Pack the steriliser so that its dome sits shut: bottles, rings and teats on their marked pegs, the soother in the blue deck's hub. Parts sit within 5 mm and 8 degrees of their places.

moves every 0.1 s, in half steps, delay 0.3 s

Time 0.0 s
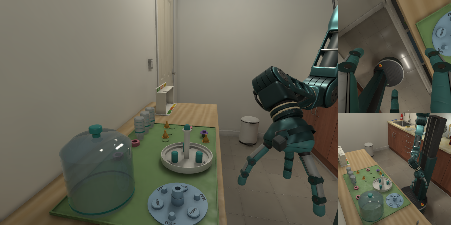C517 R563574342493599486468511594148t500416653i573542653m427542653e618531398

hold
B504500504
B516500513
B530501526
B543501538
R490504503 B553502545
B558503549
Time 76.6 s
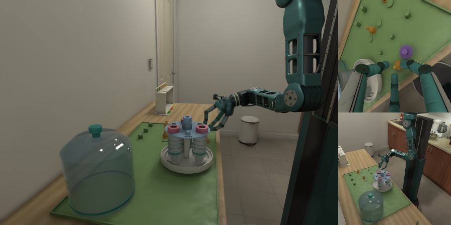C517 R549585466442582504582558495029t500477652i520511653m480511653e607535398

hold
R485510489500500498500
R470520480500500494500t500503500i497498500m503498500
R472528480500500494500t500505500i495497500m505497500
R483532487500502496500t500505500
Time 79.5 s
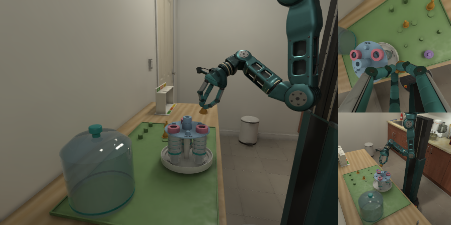C517 R535552445457590497581540543004t500495650i511507652m489507652e613537410

R466480433494464499500i489493494m511493494
R464484427492464497500i489493494m511493494
R463488423490466495500i489493494m511492494
R459500419486468495500m511492493
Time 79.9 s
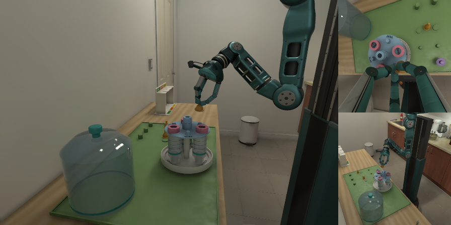C517 R529545431461591485567539563004t500495651i511507652m489507652e606539420

R459516419486470495500i489493493m511492493
R469534438488474497500i489493493m511492493
R481546463490482497500i489492494m511492494
R491538483492490499500i489493494m511492494
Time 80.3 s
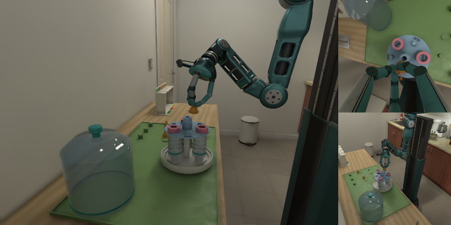C517 R521543414470591470551542575004t500495651i511507652m489507652e595538425

R498524494494494500500t500502499i489492494m511492494
R500512500i489492493m511492493
Ri489492493m511492493
Ri489492493m511492493
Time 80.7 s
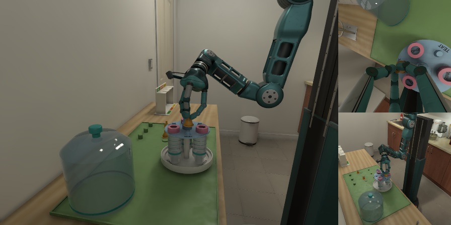C517 R516551403478589459540546579004t500495651i511507652m489507652e592538425

Ri489492493m511492493
Ri489492493m511492493
Ri489492493m511492493
Ri489492493m511492493
Ri489492493m511492493
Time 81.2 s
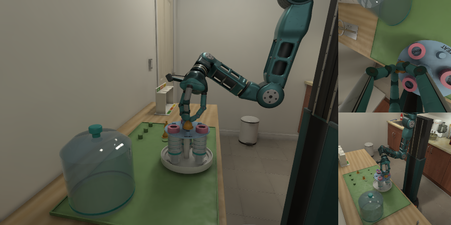C517 R516552403478588458539548579004t500495651i511506652m489507652e593538425

R500502500i489492493m511491493
R498510500504498498500i489492493m511491493
R498520498506498496500i489492493m511491493
R498522498504500498500i489492493m511491493
R498522500i489492493m511491493
R500518500i489491493m511491493
R500510500i489491493m511491493
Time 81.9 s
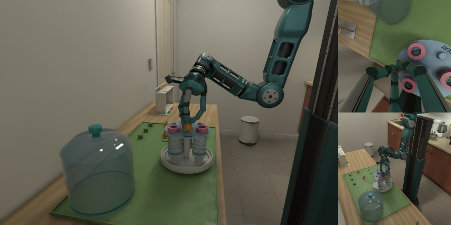C517 R516555403480589459539545580004t500495651i511506652m489507652e592538425

Ri489491493m511491493
Ri489491493m511491493
R500500500i489491493m511491493
Ri489491493m511491493
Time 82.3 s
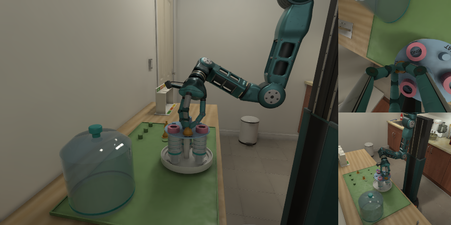C517 R515559403480589460540545580004t500495651i511506652m489507652e593538424

Rt500501499i492493495m509493495
Rt500501500i497498499m503498499
R500502500t500499500i501500500m499500500
Rt500499500m499501500
Rt500498499i501501499m499501499
Rt500497500i502501499m498501499
Rt500492501i505503500m495503500
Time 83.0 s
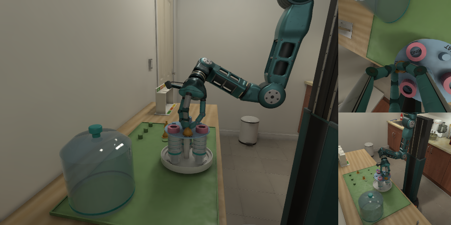C517 R515559403480589460540545580006t500494651i512507653m488507653e594538424

Rt500488501i507504500m493504500
Rt500490501i505503500m496503500
Rt500494501i501501500m499500500
R500498500t500497501
